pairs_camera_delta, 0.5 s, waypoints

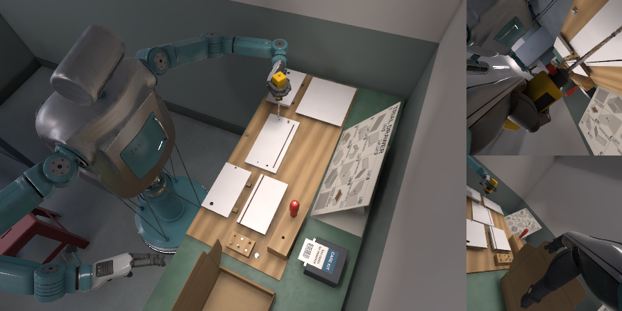R -241 303 863, 51 36 78, 83 -45 -33, 96, tips 15 -12 123, 21 106 124, 4 106 125. L 208 -237 1220, 54 72 -43, 84 -49 24, 0, tips 17 -47 111, 22 -53 112, 5 -37 94. Base. Camera 1172, -11 -51 -85

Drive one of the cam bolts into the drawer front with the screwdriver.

R: position x=+0 y=+0 z=+0 thumb thumb_x=+0 thumb_y=+0 thumb_z=+0 index index_x=+0 index_y=+0 index_z=+0 middle middle_x=+0 middle_y=+0 middle_z=+0 | L: position x=+4 y=+7 z=-3 rotation rx=+0.3 ry=-0.2 rz=+0.0 thumb thumb_x=+5 thumb_y=-29 thumb_z=-28 index index_x=-1 index_y=+15 index_z=-9 middle middle_x=+1 middle_y=+8 middle_z=-17 | base forward=+0 left=+0 turn_left=+0.0
